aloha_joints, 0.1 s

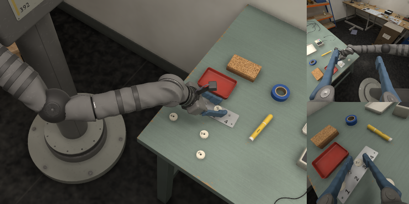R joints 54 0 -63 60 -148 53 -13, 688 170 23, 46 55 -69, 77 -64 0, 34. L joints 54 52 -7 144 -122 107 -11, 397 154 430, 53 -65 -54, -79 -61 -5, 124. Camera 900 -470 1150, -31 40 -86, 80 60 -1
[0.947, 0.909, -0.116, 2.507, -2.123, 1.862, -0.192, 1.00, 0.940, -0.008, -1.100, 1.039, -2.591, 0.918, -0.232, 0.27]

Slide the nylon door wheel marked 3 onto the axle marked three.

[0.947, 0.909, -0.116, 2.507, -2.123, 1.862, -0.191, 1.00, 0.950, 0.003, -1.104, 1.071, -2.600, 0.943, -0.217, 0.33]
